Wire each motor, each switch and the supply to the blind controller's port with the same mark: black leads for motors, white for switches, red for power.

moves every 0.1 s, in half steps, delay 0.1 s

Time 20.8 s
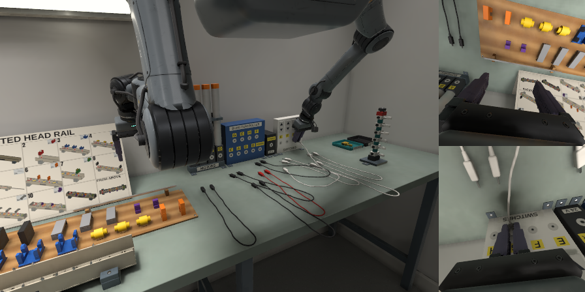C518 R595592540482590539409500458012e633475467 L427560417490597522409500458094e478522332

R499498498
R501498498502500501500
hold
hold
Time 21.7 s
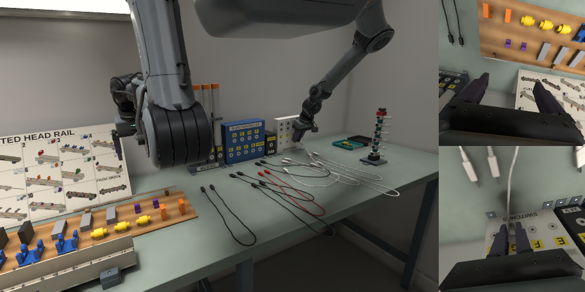C518 R595592539482590539409500458020e634474467 L427560418490597523409500458094e478522332

hold
R501494496
R504480491e514478498
R497472474
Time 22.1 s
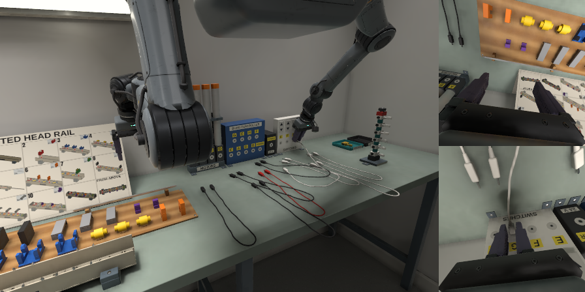C518 R595590538482590539409500458020e635472467 L426560418490597523409500458094e478522332

R482472453
R461484432
R446498419
R436508413
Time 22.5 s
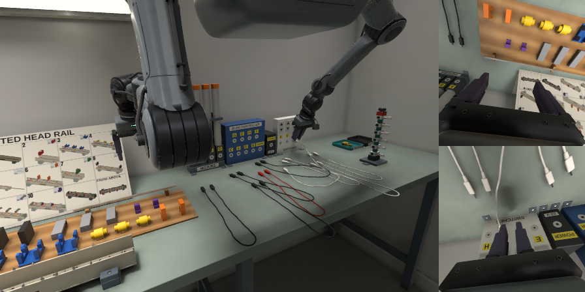C518 R587586524482590539409500458020e640468463 L427560418490597523409500458094e478522332

R435510411
R435508411
R435508411
R435510411e486524502
